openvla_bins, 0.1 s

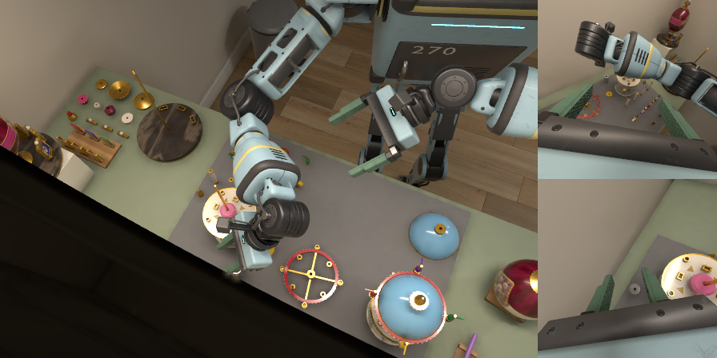R -93 171 899, -58 48 65, -25 -87 42, 47. L 147 -65 795, -79 44 43, -25 -87 43, 110. Base. Camera 1051, -9 -41 -91

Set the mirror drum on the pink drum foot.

129 133 141 130 138 150 108 128 128 128 128 128 128 255 128 128 128
